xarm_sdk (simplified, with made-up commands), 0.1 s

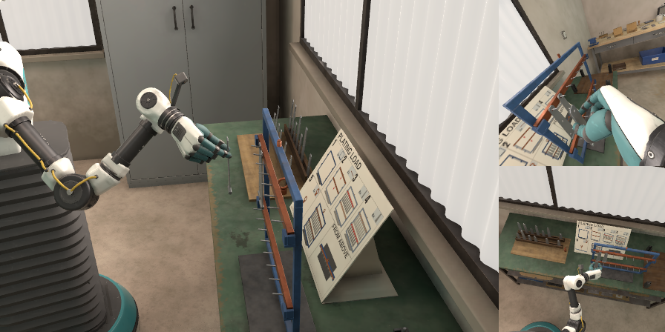R 537 -549 1106, 81 -22 -55, -26 -97 1, 9, tips 15 29 124, 15 62 126, 6 44 67, -10 41 59, -22 40 54. Base. Camera 218 -1598 1681, 30 82 -49, 93 -36 -3
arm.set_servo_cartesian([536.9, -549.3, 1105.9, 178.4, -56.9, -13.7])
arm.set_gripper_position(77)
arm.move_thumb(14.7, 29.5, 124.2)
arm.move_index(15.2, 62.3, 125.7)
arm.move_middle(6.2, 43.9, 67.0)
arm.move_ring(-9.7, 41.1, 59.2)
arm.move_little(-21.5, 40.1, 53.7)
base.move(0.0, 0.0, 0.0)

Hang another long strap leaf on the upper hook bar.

arm.set_servo_cartesian([539.8, -597.1, 1104.7, 178.6, -56.9, -13.8])
arm.set_gripper_position(0)
arm.move_thumb(16.0, 35.7, 123.2)
arm.move_index(15.5, 55.9, 123.9)
arm.move_middle(6.1, 43.9, 66.9)
arm.move_ring(-9.8, 40.8, 59.7)
arm.move_little(-21.0, 40.0, 54.5)
